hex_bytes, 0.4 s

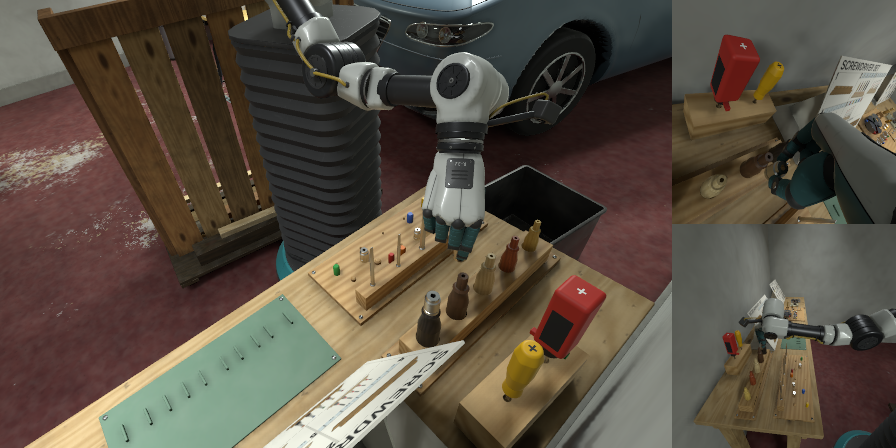R 146 426 393, 4 100 0, -24 1 -97, 7, tips 15 30 124, 15 60 126, 7 44 63, -10 42 57, -22 42 51. Base. Camera 598, -6 68 73, 100 9 0

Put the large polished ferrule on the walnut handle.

80B8EA7E48027FA7D6FFF800800800800800800800800800800800800800800800800800800
